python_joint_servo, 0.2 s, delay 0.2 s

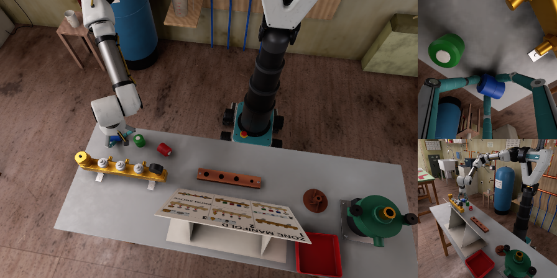R joints 68 73 -101 100 68 -76 106, 423 -563 24, -16 -27 -95, 33 -92 20, 36, tips 0 -22 198, 21 12 199, -23 13 199. Torso joints 472. Base. Camera 825 -108 947, -44 -9 -89, -18 98 -2
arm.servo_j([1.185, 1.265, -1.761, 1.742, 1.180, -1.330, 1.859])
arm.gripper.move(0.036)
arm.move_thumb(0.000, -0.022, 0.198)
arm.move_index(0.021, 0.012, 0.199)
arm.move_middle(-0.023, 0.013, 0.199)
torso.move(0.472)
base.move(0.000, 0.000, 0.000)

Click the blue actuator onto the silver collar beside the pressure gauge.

arm.servo_j([1.211, 1.297, -1.743, 1.793, 1.178, -1.365, 1.808])
arm.gripper.move(0.021)
arm.move_thumb(0.000, 0.001, 0.190)
arm.move_index(-0.015, -0.007, 0.184)
arm.move_middle(0.011, -0.006, 0.184)
